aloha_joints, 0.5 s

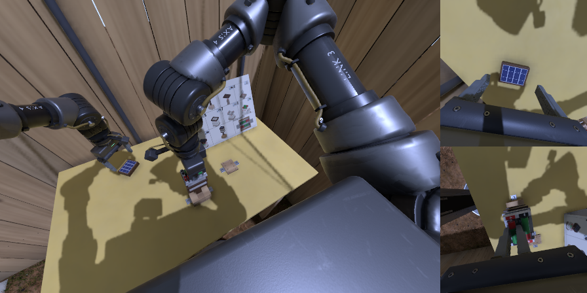R joints 118 5 -107 127 -62 14 -65, 367 -46 215, 0 0 -100, 99 11 0, 13. L joints 102 11 -139 68 -49 28 -159, 643 224 84, 0 0 -100, -76 65 0, 96. Torso joints 790. Base. Camera 121 -30 631, 58 -25 -77, -40 -92 0
[1.786, 0.197, -2.433, 1.183, -0.849, 0.483, -2.769, 0.87, 2.061, 0.080, -1.861, 2.211, -1.083, 0.249, -1.126, 0.11, 0.790, 0.000, 0.000, 0.000]

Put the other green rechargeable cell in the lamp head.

[1.785, 0.196, -2.434, 1.179, -0.849, 0.486, -2.770, 0.87, 2.048, 0.077, -1.869, 2.208, -1.083, 0.235, -1.130, 0.00, 0.790, 0.000, 0.000, 0.000]
